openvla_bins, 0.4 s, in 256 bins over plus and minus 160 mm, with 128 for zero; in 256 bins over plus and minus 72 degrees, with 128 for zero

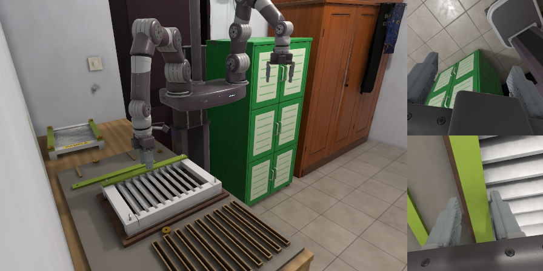R -223 109 993, 2 92 39, 59 31 -75, 40. L 360 -268 1205, 2 92 39, -99 -4 16, 94. Base. Camera 592, -2 -92 -39

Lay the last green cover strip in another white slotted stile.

76 103 144 128 129 129 135 128 128 128 128 128 128 255 128 128 128
